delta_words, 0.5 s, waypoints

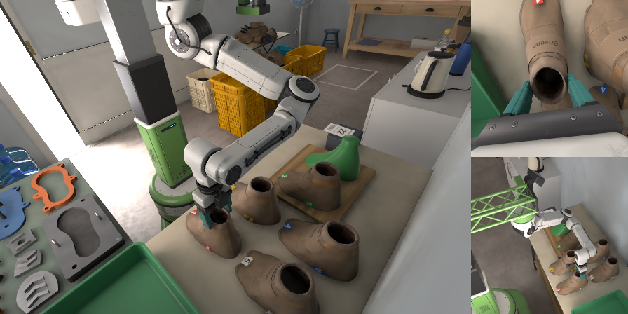R -105 566 428, 0 100 0, 70 0 71, 67. Base. Camera 701, -6 63 77, 100 9 0

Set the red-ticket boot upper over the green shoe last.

R up 8 close 25 B500500500
